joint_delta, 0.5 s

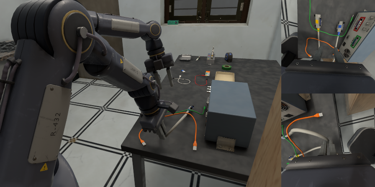R joints -53 51 -24 93 -18 38 105, 493 44 863, 32 -5 -95, -80 -55 -24, 8. L joints -7 38 -9 65 2 69 51, 606 193 973, 14 -28 -95, 78 -56 28, 38. Torso joints 449. Camera 196 -403 1320, 39 79 -47, 88 -46 -5

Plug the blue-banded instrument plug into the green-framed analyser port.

R332577349564371462663492 L480648488342456553491500
